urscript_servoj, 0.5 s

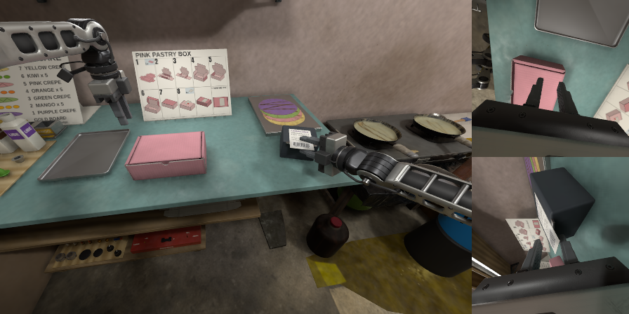R joints 64 47 -84 90 -141 7 -56, 615 -118 83, 73 61 -31, -24 -20 -95, 34. L joints 113 47 -123 55 -68 87 -69, 539 435 167, 0 0 -100, 95 31 0, 28. Torso joints 356. Base. Camera 123 16 437, 74 14 -66, 18 -98 0
servoj([1.1231, 0.8139, -1.4611, 1.5622, -2.4566, 0.1194, -0.9722]) # right
rq_move(176) # right
servoj([1.9804, 0.8271, -2.1513, 0.9646, -1.1931, 1.5138, -1.2068]) # left
rq_move(189) # left
set_torso([0.356])
set_base([0.000, 0.000, 0.0000])

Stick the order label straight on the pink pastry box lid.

servoj([1.1234, 0.8134, -1.4619, 1.5612, -2.4563, 0.1189, -0.9720]) # right
rq_move(254) # right
servoj([1.9789, 0.8255, -2.1511, 0.9621, -1.1925, 1.5139, -1.2078]) # left
set_base([0.000, 0.000, 0.0001])
